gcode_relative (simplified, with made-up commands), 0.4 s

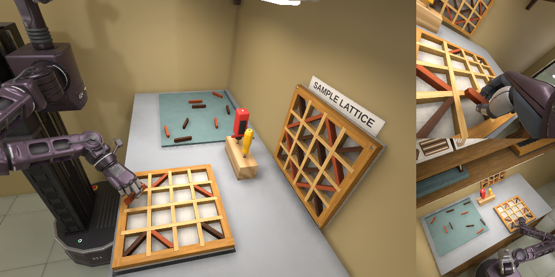R 331 -436 62, 21 -13 -97, 67 -70 24, 8, tips 13 28 105, 21 48 105, 5 48 105, -9 36 48, -18 34 44. Base. Camera 440 -889 614, 19 77 -61, 98 -21 5

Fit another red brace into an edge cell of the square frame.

G91 G1 X-0.2 Y0.4 Z-1.8 A0.0 B0.0 C0.0 S0.0
M100 (thumb) 1.1 1.0 0.2
M100 (middle) 0.3 1.5 0.9
